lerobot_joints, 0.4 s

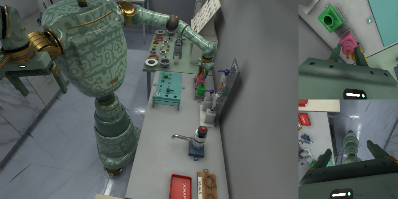R joints 158 78 -118 124 -118 146 -144, 278 -361 522, 0 0 -100, -72 -69 0, 110. L joints 58 59 -73 60 105 -83 -85, 462 525 124, 0 0 -100, -95 31 0, 42. Torso joints 458. Base. Camera 782 -453 880, -44 53 -72, 78 63 -1
{"right_j1.pos": 157.7, "right_j2.pos": 77.9, "right_j3.pos": -118.3, "right_j4.pos": 123.7, "right_j5.pos": -117.5, "right_j6.pos": 146.4, "right_j7.pos": -143.8, "right_grip.pos": 100, "left_j1.pos": 58.1, "left_j2.pos": 59.3, "left_j3.pos": -72.9, "left_j4.pos": 60.4, "left_j5.pos": 105.3, "left_j6.pos": -83.0, "left_j7.pos": -84.6, "left_grip.pos": 38, "t1.pos": 458.2, "forward.pos": 0.0, "left.pos": 0.0, "turn_left.pos": 0.0}

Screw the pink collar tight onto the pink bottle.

{"right_j1.pos": 157.8, "right_j2.pos": 77.9, "right_j3.pos": -118.3, "right_j4.pos": 123.6, "right_j5.pos": -117.5, "right_j6.pos": 146.5, "right_j7.pos": -143.9, "right_grip.pos": 100, "left_j1.pos": 60.9, "left_j2.pos": 59.9, "left_j3.pos": -77.9, "left_j4.pos": 60.9, "left_j5.pos": 106.9, "left_j6.pos": -81.4, "left_j7.pos": -33.8, "left_grip.pos": 38, "t1.pos": 457.6, "forward.pos": 0.0, "left.pos": 0.0, "turn_left.pos": 0.0}
